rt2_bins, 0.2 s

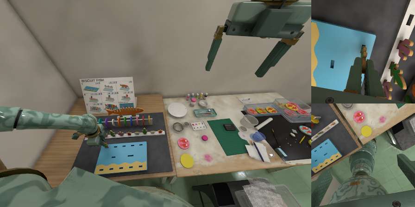R 398 -105 594, 0 0 -100, 0 -100 0, 110. L 283 403 102, 0 0 -100, 94 34 0, 7. Base. Camera 105 21 719, 67 18 -71, 26 -96 0

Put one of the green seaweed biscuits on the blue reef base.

0 128 128 128 128 128 128 0 128 128 128 128 128 128 238 128 128 128
